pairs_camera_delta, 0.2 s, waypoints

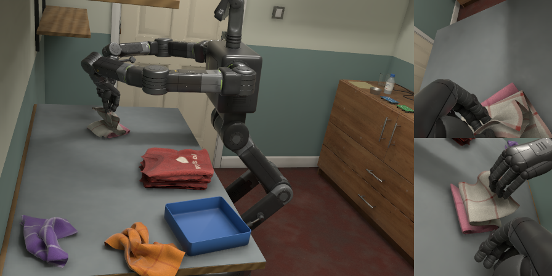R -452 -190 2027, -13 93 34, 6 35 -93, 20, tips 15 30 125, 21 64 125, 4 64 125, -12 65 122, -27 67 110. L -417 -113 1840, -24 93 28, -65 6 -76, 1, tips 17 -42 122, 21 -59 125, 4 -58 124, -12 -54 122, -27 -57 109. Base. Camera 784, 13 -91 -40

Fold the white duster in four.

R: position x=+0 y=+0 z=+0 grip=-1 thumb thumb_x=+0 thumb_y=+0 thumb_z=+0 index index_x=+0 index_y=+0 index_z=+0 middle middle_x=+0 middle_y=+0 middle_z=+0 ring ring_x=+0 ring_y=+0 ring_z=+0 little little_x=+0 little_y=+0 little_z=+0 | L: position x=-11 y=+17 z=-2 rotation rx=-0.3 ry=-0.6 rz=+0.3 grip=-1 thumb thumb_x=-1 thumb_y=-12 thumb_z=-5 index index_x=-1 index_y=+9 index_z=-3 middle middle_x=+0 middle_y=+3 middle_z=-1 ring ring_x=+0 ring_y=+0 ring_z=+0 little little_x=+0 little_y=-1 little_z=+0 | base forward=+0 left=+0 turn_left=+0.0
